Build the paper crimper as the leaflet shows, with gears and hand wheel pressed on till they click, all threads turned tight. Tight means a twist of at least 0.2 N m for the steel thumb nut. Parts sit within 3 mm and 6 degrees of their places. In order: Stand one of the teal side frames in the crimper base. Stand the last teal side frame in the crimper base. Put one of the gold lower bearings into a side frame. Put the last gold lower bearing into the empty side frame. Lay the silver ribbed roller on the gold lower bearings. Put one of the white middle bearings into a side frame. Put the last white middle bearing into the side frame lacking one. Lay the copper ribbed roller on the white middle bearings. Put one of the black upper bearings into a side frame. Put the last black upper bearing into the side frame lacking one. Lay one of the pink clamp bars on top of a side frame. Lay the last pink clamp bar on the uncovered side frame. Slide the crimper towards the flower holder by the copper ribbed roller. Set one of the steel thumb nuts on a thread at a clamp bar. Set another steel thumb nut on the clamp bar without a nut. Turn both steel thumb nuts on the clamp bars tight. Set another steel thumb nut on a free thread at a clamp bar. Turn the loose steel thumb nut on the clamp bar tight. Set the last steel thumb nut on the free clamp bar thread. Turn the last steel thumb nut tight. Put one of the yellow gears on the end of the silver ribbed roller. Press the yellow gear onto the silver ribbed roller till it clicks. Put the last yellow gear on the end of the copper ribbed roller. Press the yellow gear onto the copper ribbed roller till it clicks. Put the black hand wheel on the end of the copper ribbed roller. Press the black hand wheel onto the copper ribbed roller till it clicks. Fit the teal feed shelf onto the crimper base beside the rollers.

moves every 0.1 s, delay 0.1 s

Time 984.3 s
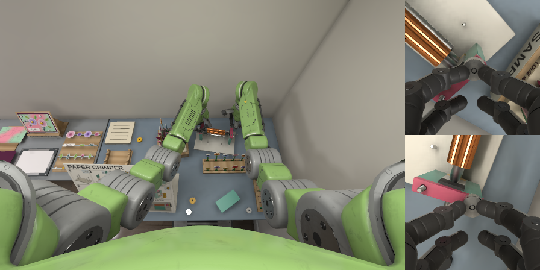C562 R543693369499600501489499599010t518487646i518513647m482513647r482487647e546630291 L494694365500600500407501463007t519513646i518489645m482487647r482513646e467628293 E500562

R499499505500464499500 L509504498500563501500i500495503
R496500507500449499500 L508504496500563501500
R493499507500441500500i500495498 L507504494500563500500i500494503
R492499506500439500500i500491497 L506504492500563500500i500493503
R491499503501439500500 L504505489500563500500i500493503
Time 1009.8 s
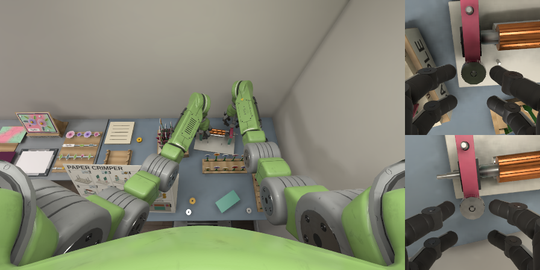C562 R540696372500600500403500524034t518475646i518525647m482524646r482475646e544626295 L494696355500600500597500475033t518525647i518475647m482476647r482524647e465629284 E500562

R500500499 L500501498
R500501499 L500502498
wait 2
Li500501500m500501500r500499500
Rt500504500i500495500m500496500r500504500 Lt500495500i500506500m500505500r500494500
hold
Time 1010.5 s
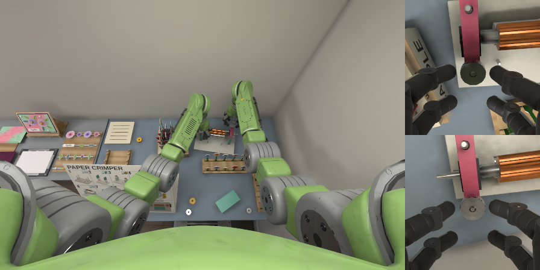C562 R540697372500600500403500525032t518476646i518524647m482524646r482476646e544626295 L494697355500600500597500475031t518524647i518477647m482477647r482523647e465629283 E500562

Rt500504500i500495500m500496500r500504500 Lt500495500i500506500m500505500r500494500
Rt500504500i500495500m500496500r500504500 Lt500495500i500506500m500505500r500494500
Rt500504500i500495500m500496500r500504500 Lt500495500i500503500m500505500r500494500
Rt500504500i500500499m500496500r500504500 Lt500501500i500501500m500505500r500494500
Rt500499500i500500499m500496500r500504500 Lt500501500m500506500r500494500
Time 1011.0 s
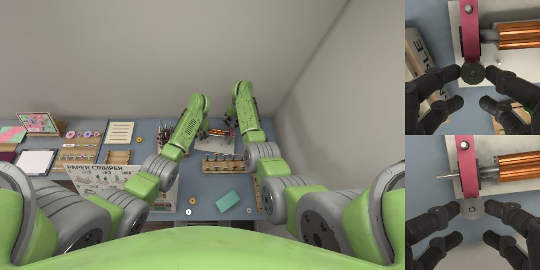C562 R540697372500600500403500525022t518481647i518519647m482517646r482482646e544626295 L494697355500600500597500475022t518519647i518481648m482484647r482514647e465629283 E500562

Rm500496500r500504500 Li500501499m500506500r500494499
Rm500496500r500504500 Lm500506500r500494500
Ri500501500m500496500r500504500 Lm500506499r500494499
Rm500495500r500504500 Lm500506500r500495500
Rr500504500 Lt500490496i500514495m500512494r500488494
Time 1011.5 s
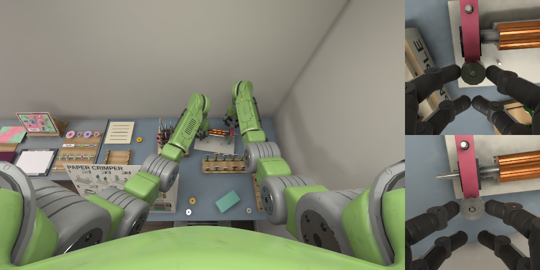C562 R540697372500600500403500525025t518480646i518521646m482512646r482488646e544626295 L494697355500600500597500475023t518520647i518481647m482492647r482506647e465629283 E500562

Rm500495500r500504500 Lt500475488i500534482m500531480r500470480
Rm500495500r500504500 Lt500470484i500541475m500537472r500463471
Rm500495500r500504500 Lr500464473
Rr500505500 Lt500469483i500543472m500539469r500461469
Rt500509497i500487496m500488494r500512494 L500498501t500466480i500546467m500542464r500458464
Rt500524489i500466483m500468478r500532479 Lt500464477i500549462m500545459r500455458
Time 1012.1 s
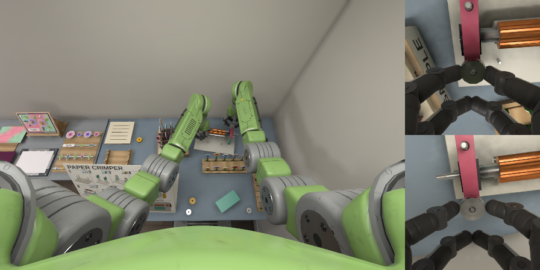C562 R540697372500600500403500525025t518480646i518521646m482506647r482492647e544626295 L494697355500600500597500475016t518516645i518484646m482495645r482504645e465629283 E500562

Rt500502500i500497499m500495498r500505498
Rt500516494i500476490m500475486r500525486
Rt500529484i500459475m500459468r500541469 Lr500456459
Rt500536477i500451464m500452455r500548456
R500499499500504500500 L499498502501504499500
R501499498500510500500t500536477m500452455 L498498502501510499500
